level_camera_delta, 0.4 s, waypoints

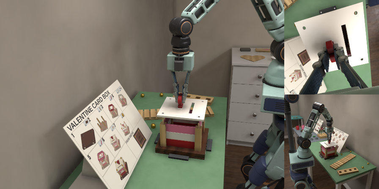R 130 427 926, 0 100 -1, 95 0 -31, 13. Base. Camera 1464, -2 40 92, 100 6 0

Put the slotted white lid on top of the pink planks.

R500508500501500500487 B500500500
